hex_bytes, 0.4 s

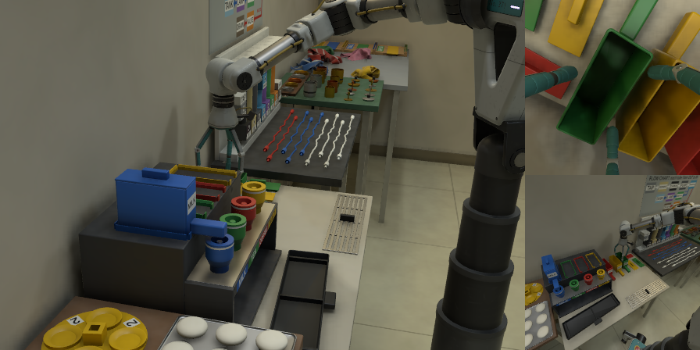R -92 640 1582, 0 100 0, -23 0 -97, 91, tips 0 -52 200, 45 26 200, -45 26 199. Base. Camera 742, 1 37 93, 100 -3 0

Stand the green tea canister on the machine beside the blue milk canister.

7FE8018268008008007A4800800800800800800800800800800800800
